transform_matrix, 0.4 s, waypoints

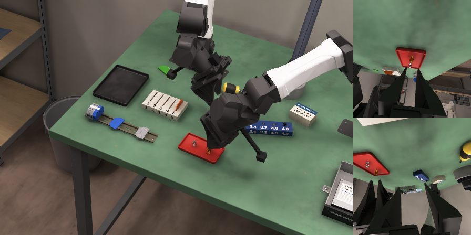R 277 -137 97, -7 71 -70, -99 -14 -5, 58. L 403 -62 50, -6 -65 -76, 100 -9 0, 26. Camera 1478 389 1204, -65 -35 -68, -52 85 6
right matrix: 0.134 -0.989 -0.066 0.277 -0.691 -0.141 0.709 -0.137 -0.710 -0.049 -0.702 0.097; gripper: 0.058
left matrix: 0.069 0.996 -0.061 0.403 0.753 -0.092 -0.651 -0.062 -0.654 -0.001 -0.757 0.050; gripper: 0.026

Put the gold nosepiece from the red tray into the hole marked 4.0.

right matrix: 0.347 -0.878 -0.328 0.253 -0.644 -0.478 0.597 -0.051 -0.682 0.004 -0.732 0.051
